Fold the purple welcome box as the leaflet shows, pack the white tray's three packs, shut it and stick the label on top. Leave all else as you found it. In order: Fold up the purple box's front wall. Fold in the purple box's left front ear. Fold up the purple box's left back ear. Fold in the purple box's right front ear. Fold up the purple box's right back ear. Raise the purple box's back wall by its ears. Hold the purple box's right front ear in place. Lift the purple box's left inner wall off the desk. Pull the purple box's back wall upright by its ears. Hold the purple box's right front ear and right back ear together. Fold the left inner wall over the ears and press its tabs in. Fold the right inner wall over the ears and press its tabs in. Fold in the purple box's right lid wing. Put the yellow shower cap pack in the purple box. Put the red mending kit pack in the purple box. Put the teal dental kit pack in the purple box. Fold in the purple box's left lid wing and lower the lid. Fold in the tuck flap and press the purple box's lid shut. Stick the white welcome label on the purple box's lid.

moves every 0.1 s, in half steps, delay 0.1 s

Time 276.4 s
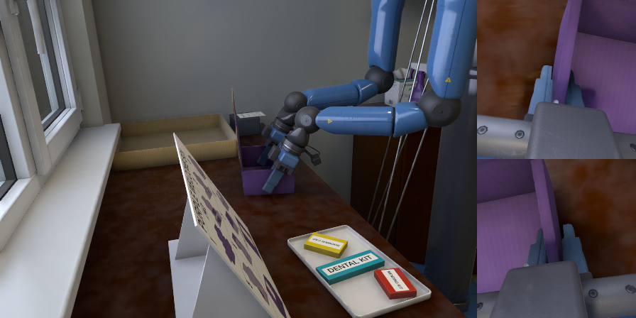C520 R512622571448585499498500600018e617561598 L513622516447585499498500600013e619561491

hold
R500518502500500504540
R500512502
R500508500500500506500
R500500500
R508478500498502502500
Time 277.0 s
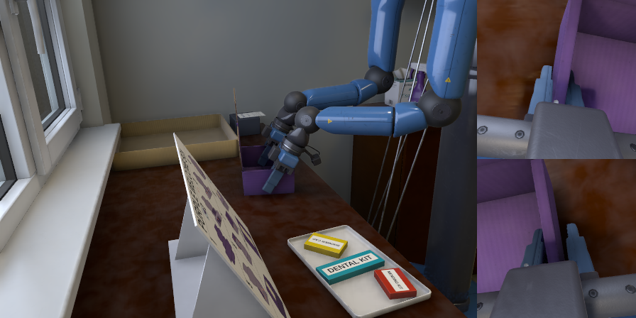C520 R512622571448585499498500600033e617561598 L513622516448585499498500600013e619561491

R518450503494506500500
R526420509488512492500
R529408517483520481500
R521432533473530471500
R510464548463540461500
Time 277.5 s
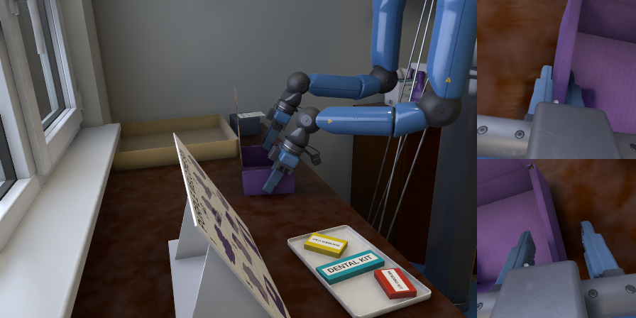C520 R518606574454589496508508599058e621561599 L513622516447585499497500600013e619561491

R502482554461544457500 L502510498
R498486554461544457500 L510508498
R498486554459544455500 L516508499
R498484552459544457500 L518508499
R488484546461544457500 L518508499
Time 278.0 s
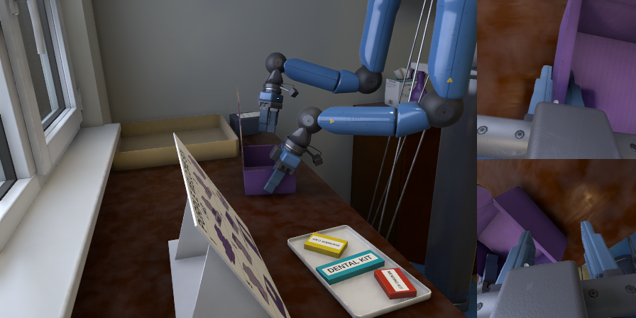C520 R519599588486595474554530579058e606560599 L515622516447585499498500600013e621561491

R471484537461544457500 L516508499
R443484522461544457500 L510508500
R420484507461542459500
R410484501465540461500
R410486499467538463500
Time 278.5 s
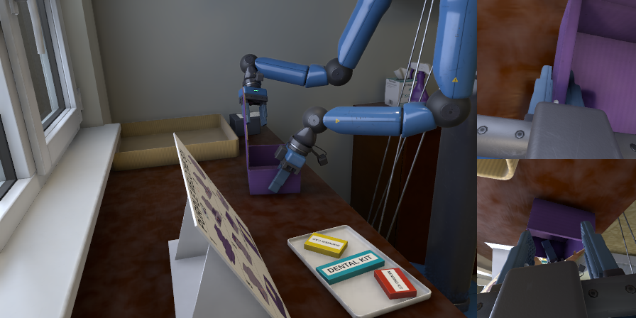C520 R508594596505580441590522537058e582553609 L518621516446584499498500600013e624561490

R417488483469534467500
R423488463473532471500
R438492448479526477500
R468498439488514488500
R492502444
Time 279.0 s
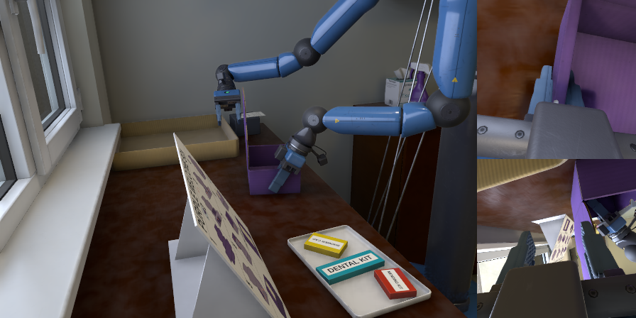C520 R486590590505558419600497504058e557535616 L518622516447585499498500600013e624561490

R501502470
hold
hold
R500502500
R504500498
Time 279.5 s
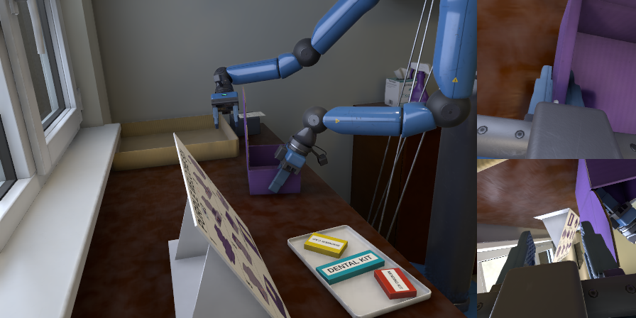C520 R485590582504557418600496502058e558537613 L518621516446584499498500600013e624561490

R516498499500500504500
R528496499500500508500
R542498499500500512500
R548498496500500514500
R550500488500500510500
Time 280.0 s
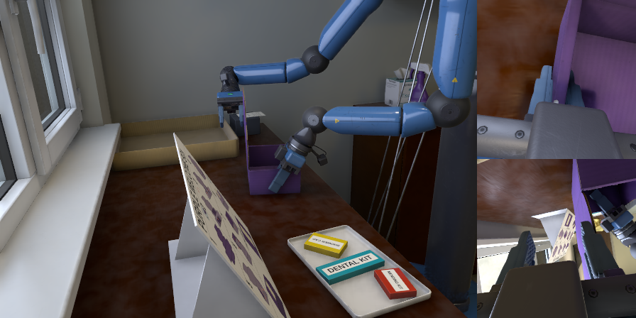C520 R491590582501558418600502502058e567545611 L518622516447585499498500600013e624561490

R545502475
R537502461498498498500
R526502449498498492500
R514502442500500490500
R502502442500500492500
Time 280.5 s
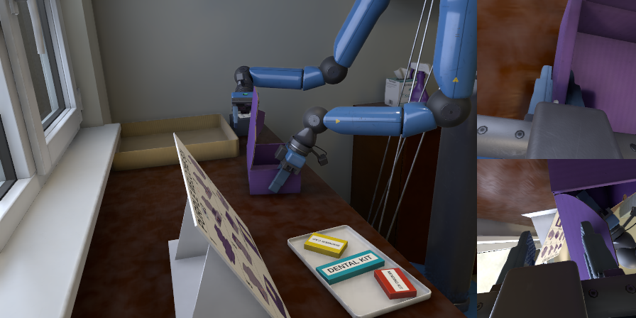C520 R502590575500557418600504502058e580552606 L518621516446584500498499600013e624561490

R488500446500500492500
R478500453500500494500
R477502465500502496500
R481500479498502496500
R490500490
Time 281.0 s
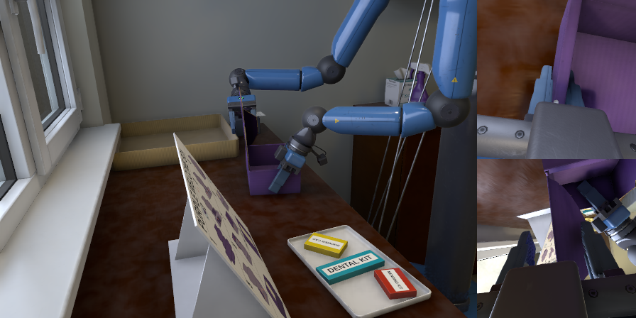C520 R499590562503558418600497502058e577551602 L518622516447585499497500600013e623561490

hold
hold
R502500498500498500460
R502500496500496500460
R502500496500494500460
